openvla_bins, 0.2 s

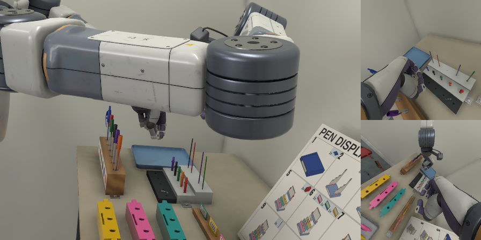R 54 5 921, -13 96 24, -39 -27 88, 3, tips 17 34 106, 18 61 108, 6 43 74, -10 40 66, -21 39 59. L -54 53 1217, 14 98 17, -25 20 -95, 0, tips 17 -39 106, 19 -51 108, 6 -44 67, -10 -41 60, -22 -41 54. Camera 1245, 13 -96 -23

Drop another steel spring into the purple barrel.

128 128 128 128 128 128 9 128 128 128 128 128 128 128 128 128 128 128 128 128 128 128 121 116 123 122 130 100 0 128 128 128 128 128 128 128 128 128 128 128 128 128 128 128
